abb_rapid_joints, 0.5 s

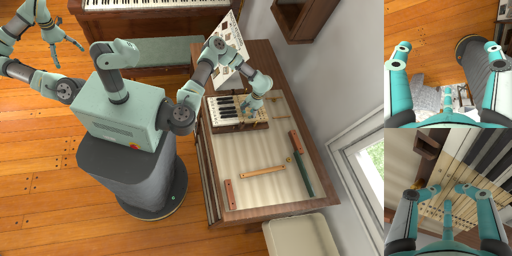R joints 96 1 114 101 65 76 37, 381 -509 74, -5 -2 -100, 92 39 -5, 33, tips 0 -24 147, 21 12 146, -22 12 146. L joints 130 89 -101 123 -135 151 -76, 289 455 300, 0 0 -100, 64 -76 0, 142, tips 0 82 147, 71 -41 147, -71 -41 147. Torso joints 335. Base. Camera -339 -325 1082, 47 8 -88, 27 -96 5
T_ROB_R: MoveAbsJ [95.9,1.3,113.7,100.5,64.5,75.7,36.5], vmax, fine, tool0;
T_ROB_R: g_MoveTo 32.8;
T_ROB_R: Set_thumb [0.0,-24.2,147.0];
T_ROB_R: Set_index [21.1,11.6,146.4];
T_ROB_R: Set_middle [-21.8,12.0,146.4];
T_ROB_L: MoveAbsJ [129.8,89.4,-100.5,122.8,-135.4,151.1,-75.5], vmax, fine, tool0;
T_ROB_L: g_MoveTo 142.1;
T_ROB_L: Set_thumb [0.0,82.0,146.6];
T_ROB_L: Set_index [71.1,-41.0,146.5];
T_ROB_L: Set_middle [-71.1,-41.0,146.5];
Set_torso [335.2];
Set_base [0.0,0.0,0.0];

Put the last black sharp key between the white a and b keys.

T_ROB_R: MoveAbsJ [101.2,0.8,112.1,103.5,59.8,76.2,36.2], vmax, fine, tool0;
T_ROB_R: g_MoveTo 42.3;
T_ROB_R: Set_thumb [0.0,-27.2,147.0];
T_ROB_R: Set_index [27.6,16.1,148.3];
T_ROB_R: Set_middle [-26.9,15.3,148.3];
T_ROB_L: MoveAbsJ [129.9,89.5,-100.4,122.8,-135.6,151.5,-75.9], vmax, fine, tool0;
